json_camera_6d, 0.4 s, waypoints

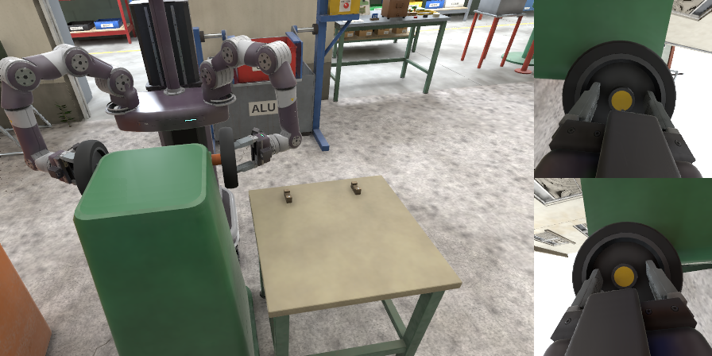R -557 -15 1005, 91 22 -35, 3 81 59, 80. L -103 -63 1048, -84 35 -43, -3 -80 -59, 80. Base. Camera 769, -3 -81 -59
{"right": {"position": [-0.557, -0.015, 1.005], "rotation": [-0.410, 0.546, -0.731, 0.033, 0.810, 0.586], "gripper": 0.080}, "left": {"position": [-0.103, -0.063, 1.048], "rotation": [0.549, 0.483, -0.682, -0.029, -0.805, -0.593], "gripper": 0.080}, "base": [0.000, 0.000, 0.000]}

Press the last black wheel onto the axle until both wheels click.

{"right": {"position": [-0.575, -0.015, 1.007], "rotation": [-0.410, 0.547, -0.730, 0.034, 0.809, 0.586], "gripper": 0.080}, "left": {"position": [-0.086, -0.068, 1.054], "rotation": [0.549, 0.484, -0.682, -0.028, -0.804, -0.594], "gripper": 0.080}, "base": [0.000, 0.000, 0.000]}
